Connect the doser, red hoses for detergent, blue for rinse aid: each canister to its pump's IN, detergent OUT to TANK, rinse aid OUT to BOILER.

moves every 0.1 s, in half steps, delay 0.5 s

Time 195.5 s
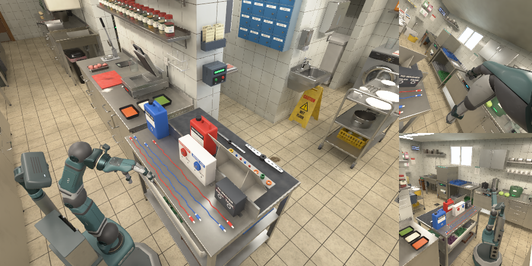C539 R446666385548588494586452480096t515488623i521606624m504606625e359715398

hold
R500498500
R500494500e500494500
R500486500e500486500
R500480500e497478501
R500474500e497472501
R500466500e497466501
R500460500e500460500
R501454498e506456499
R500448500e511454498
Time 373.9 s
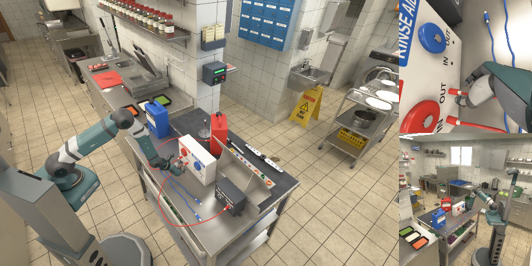C539 R477765491543538582540573445017t515524624i515570625m506543574e416642452

R497486491
hold
hold
R503500492492492494500
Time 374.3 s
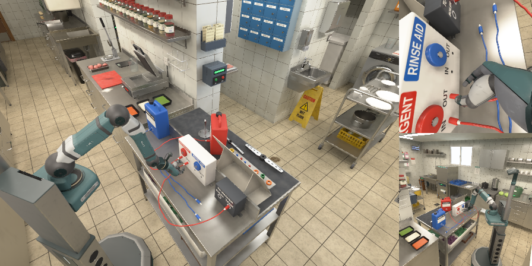C539 R475756484546538580538573443016t515525624i515569625m506543574e413634448

R504498483482482490500
R506498477476476486500
R509496477474474485500
R509496477474474485500
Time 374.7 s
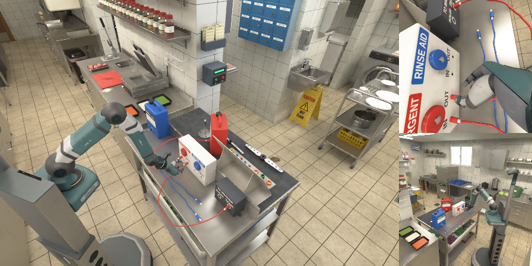C539 R474753482547538580538573443017t515524624i515569625m506543574e411630446

R507496476474476485500
R506496477473476486500
R509496477473476486500
R508496478473474486500
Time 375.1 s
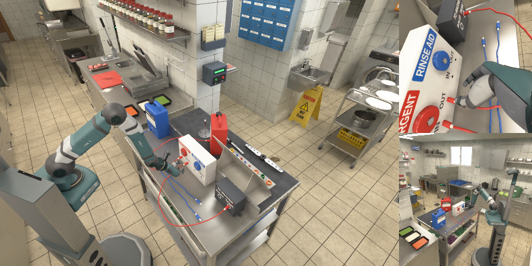C539 R475753479539546580551562440017t515524624i515569625m506543574e412630444

R506498477473474486500
R508498478473476486500
R508498478472476488500
R509498480472476488500
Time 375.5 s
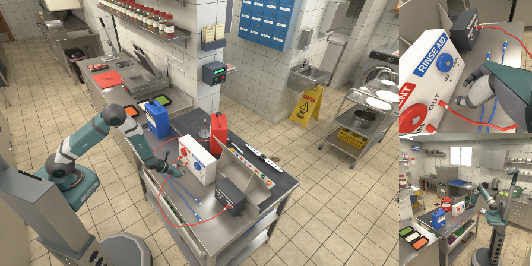C539 R476752474530557576567544440017t515524624i515569625m506543574e413629441

R510500478472476488500
R512502479472476488500
R511502481472476488500
R511502481472476488500
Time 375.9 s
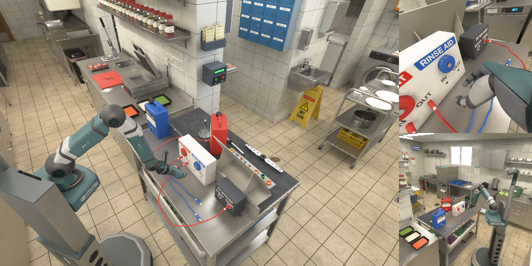C539 R477752469523569569581525447017t515524624i515569625m506543574e413628438

R511502481472476488500
R511502481471476490500
R510502482471476490500
R510502482471476490500
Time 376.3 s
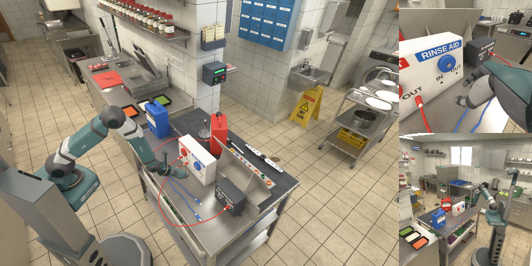C539 R479753464518580557591508459017t515524624i515569625m506543574e414628435

R508502481471476490500
R509502480471476490500
R510502482471476490500
R510504482471476490500
